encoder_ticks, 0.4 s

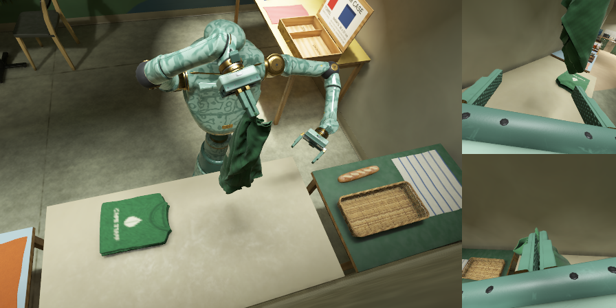R joints 139 21 -83 74 -126 90 20, 522 -70 1733, 90 22 -39, 24 -97 0, 5. L joints 48 84 -71 106 -6 42 -126, 438 290 1246, 51 -85 -14, -86 -52 2, 110. Torso joints 541. Base. Camera 945 -298 2293, -47 20 -86, 27 96 8
3624,2288,1105,2893,616,3068,2272,5,2592,3000,1238,3258,1985,2528,614,110,541,0,0,2048

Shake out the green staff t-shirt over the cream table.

3635,2273,1111,2862,614,3057,2262,4,2573,2994,1243,3242,2013,2578,543,110,541,0,0,2048
